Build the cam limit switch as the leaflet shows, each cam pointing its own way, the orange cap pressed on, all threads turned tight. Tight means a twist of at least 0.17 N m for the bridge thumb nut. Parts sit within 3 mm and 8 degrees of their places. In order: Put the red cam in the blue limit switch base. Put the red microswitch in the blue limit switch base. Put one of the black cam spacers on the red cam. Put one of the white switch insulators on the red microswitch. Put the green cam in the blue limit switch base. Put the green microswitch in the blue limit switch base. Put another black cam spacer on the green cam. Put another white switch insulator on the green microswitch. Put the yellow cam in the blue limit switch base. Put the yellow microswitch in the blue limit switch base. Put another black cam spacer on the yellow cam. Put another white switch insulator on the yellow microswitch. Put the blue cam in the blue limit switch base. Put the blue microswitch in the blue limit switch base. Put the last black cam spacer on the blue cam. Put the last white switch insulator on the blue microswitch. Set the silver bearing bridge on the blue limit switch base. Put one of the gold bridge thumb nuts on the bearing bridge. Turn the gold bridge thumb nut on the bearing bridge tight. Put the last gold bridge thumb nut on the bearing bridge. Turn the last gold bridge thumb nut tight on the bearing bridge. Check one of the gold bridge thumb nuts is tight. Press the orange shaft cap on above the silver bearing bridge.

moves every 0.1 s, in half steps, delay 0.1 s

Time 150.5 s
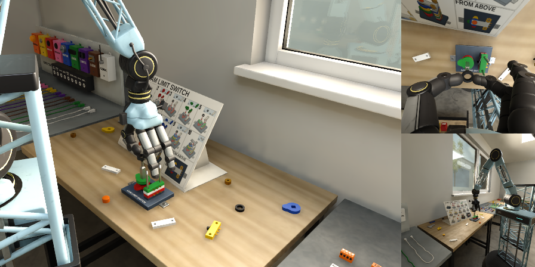C526 R462627476500600500573500432018t500477658i530595676m500519660r470595677e410461439

hold
hold
R500502502500500498500
hold
R500504504500500498500
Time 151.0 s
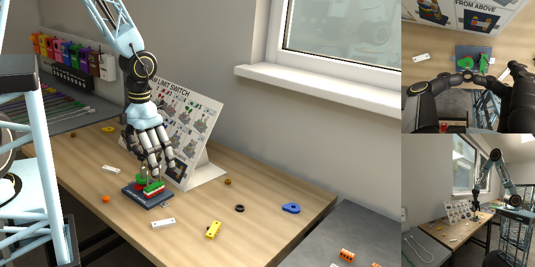C526 R462627476501600500573499432018t500477658i530595676m500519660r470595677e410461440

R500506502500500498500
R500512500
R500518500
R500522500
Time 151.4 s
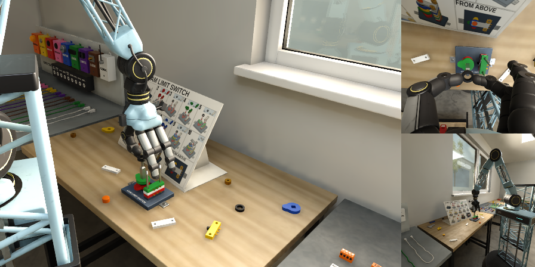C526 R462629477502600500573498432018t500477658i530595676m500519660r470595677e410462442

R500524500
R500524498
R500524500
R500526500
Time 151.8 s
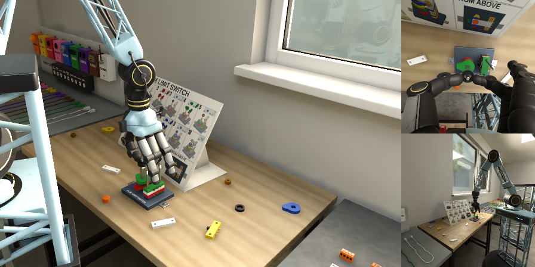C526 R462634476502600499573498432018t500477658i530595676m500519660r470595677e413464446

R500530500
R500536500
R500540500
R500534500
